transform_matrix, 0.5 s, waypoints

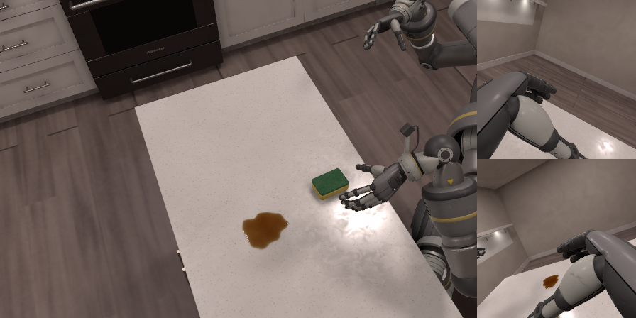R 467 -26 305, -35 88 -33, 86 44 26, 81, tips 13 -10 103, 18 89 104, 3 90 105, -11 90 102, -24 88 86. L 399 482 342, 86 0 -51, -3 -100 -5, 81, tips 13 10 103, 18 -89 104, 3 -89 105, -11 -90 102, -24 -88 86. Camera 228 1179 1361, 34 -51 -79, -89 -43 -10
right matrix: -0.371 0.860 -0.349 0.467 0.191 0.439 0.878 -0.026 0.909 0.259 -0.327 0.305; gripper: 0.081; thumb: 0.013 -0.010 0.103; index: 0.018 0.089 0.104; middle: 0.003 0.090 0.105; ring: -0.011 0.090 0.102; little: -0.024 0.088 0.086
left matrix: 0.505 -0.028 0.863 0.399 -0.055 -0.998 0.000 0.482 0.862 -0.048 -0.505 0.342; gripper: 0.081; thumb: 0.013 0.010 0.103; index: 0.018 -0.089 0.104; middle: 0.003 -0.089 0.105; ring: -0.011 -0.090 0.102; little: -0.024 -0.088 0.086

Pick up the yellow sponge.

right matrix: -0.382 0.857 -0.345 0.462 0.190 0.438 0.879 -0.026 0.904 0.270 -0.330 0.331
left matrix: 0.494 -0.028 0.869 0.393 -0.057 -0.998 0.000 0.482 0.868 -0.049 -0.495 0.366
